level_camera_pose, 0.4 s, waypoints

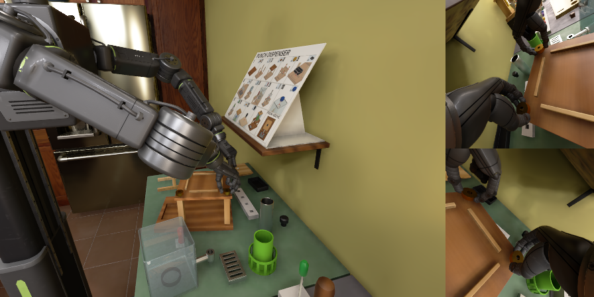R 4 395 639, -8 100 -3, 96 9 26, 19, tips 12 23 104, 20 55 105, 5 56 105, -8 36 47, -19 35 42. L 2 394 798, -6 100 6, -76 -9 64, 19, tips 13 -24 104, 20 -55 104, 5 -56 105, -8 -35 47, -18 -35 43. Base. Camera 549, -1 36 93, 100 2 0
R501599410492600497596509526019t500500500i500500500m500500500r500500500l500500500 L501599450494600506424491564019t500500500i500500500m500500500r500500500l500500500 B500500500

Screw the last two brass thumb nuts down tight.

R501599410492600497596509526017t500499500i500501500m500501500 L501599450494600506424491564006t500501500i500499500m500499500r499499499
